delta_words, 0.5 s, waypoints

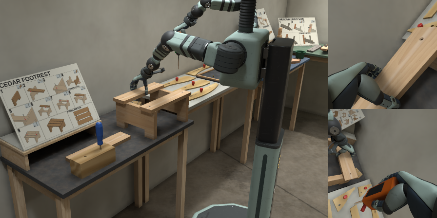R 90 431 2050, 0 100 0, -97 0 24, 36, tips 8 15 104, 18 62 105, 4 64 105, -10 66 102. L -117 667 1868, -2 100 0, 79 1 -62, 71, tips 13 3 104, 17 -80 105, 3 -80 105, -10 -80 102. Base. Camera 832, 1 38 92, 100 -2 0

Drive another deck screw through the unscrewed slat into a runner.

R up 1 tipaway 0 close 15t505539485i499477493m500487495r500495499 L right 1 up 2 near 1 tipnear 1 cw 1 close 15t500487501i500510501m500503500r500502500 B500500500
